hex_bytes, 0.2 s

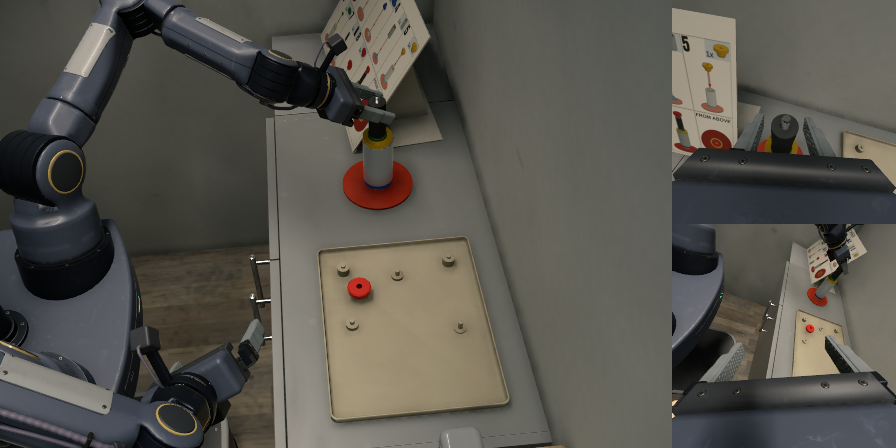R -185 803 486, 7 57 82, 87 -43 23, 110. L 42 875 1030, 80 54 26, 31 0 -95, 53. Base. Camera 1074, -3 76 65, 100 4 0

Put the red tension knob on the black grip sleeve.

800800800800800800000800800800800800800707800800800
